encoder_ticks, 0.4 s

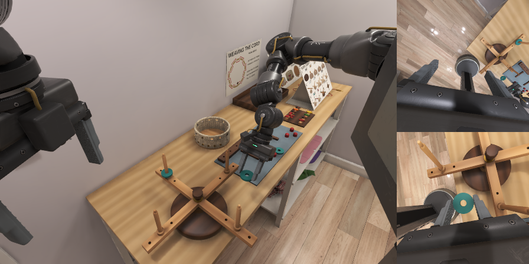R joints 77 54 -113 133 -35 -30 -95, 378 -196 987, 23 44 -87, 89 -45 0, 47. L joints 134 14 -131 74 -78 48 139, 587 236 1352, 0 0 -100, 0 -100 0, 110. Torso joints 893. Camera 367 357 1552, 25 -78 -58, -96 -28 -5
2925,2665,758,3564,1653,1703,967,47,3573,2212,558,2891,1163,2591,3630,110,893

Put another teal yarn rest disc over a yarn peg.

3031,2502,776,3563,1568,1811,1013,37,3572,2213,559,2892,1164,2591,3631,110,894
